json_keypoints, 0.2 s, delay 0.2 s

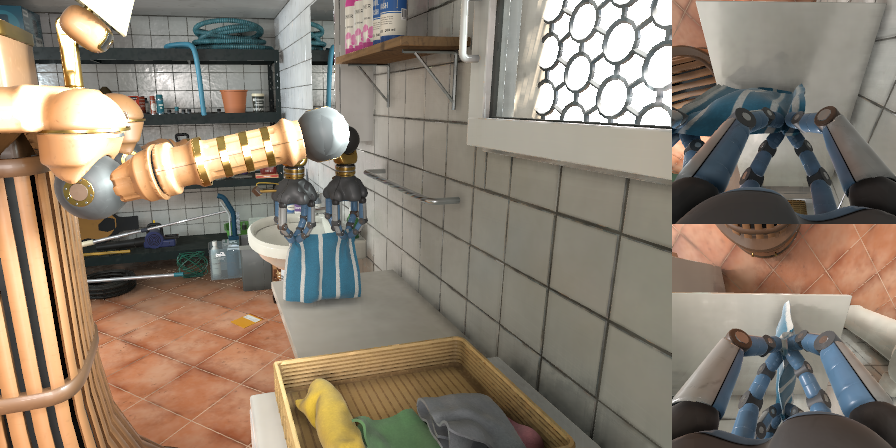R 551 109 215, -2 3 -100, 73 68 1, 9, tips 0 -16 175, 17 0 177, 5 12 174, -14 0 175. L 707 103 214, 0 3 -100, 74 67 2, 12, tips 0 16 177, 14 1 176, -3 -16 176, -17 1 175. Base. Camera 252 -1242 611, 29 92 -25, 95 -30 -1
{"right": {"points": [553.6, 105.5, 335.1, 540.6, 99.1, 215.0, 561.9, 118.8, 215.2], "thumb": [0.0, -16.3, 175.4], "index": [16.8, 0.3, 176.7], "middle": [5.2, 12.4, 174.4], "ring": [-14.3, 0.1, 175.3]}, "left": {"points": [707.4, 99.3, 334.3, 719.1, 113.6, 214.6, 695.5, 92.1, 214.0], "thumb": [0.0, 15.9, 176.9], "index": [14.1, 0.7, 176.1], "middle": [-3.3, -15.5, 176.2], "ring": [-17.4, 1.0, 175.4]}, "base": [0.0, 0.0, 0.000]}

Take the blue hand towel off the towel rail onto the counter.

{"right": {"points": [554.2, 67.3, 312.5, 544.1, 70.1, 192.5, 559.1, 83.7, 193.3], "thumb": [0.0, -11.0, 172.5], "index": [3.7, 0.1, 169.6], "middle": [0.0, 3.7, 169.3], "ring": [-4.1, 0.2, 169.4]}, "left": {"points": [706.2, 61.1, 310.3, 714.9, 77.1, 191.2, 699.9, 63.5, 190.0], "thumb": [0.0, 8.0, 172.4], "index": [1.9, -0.2, 168.9], "middle": [0.3, -2.9, 169.1], "ring": [-5.3, -0.3, 169.3]}, "base": [0.1, 0.1, 0.000]}
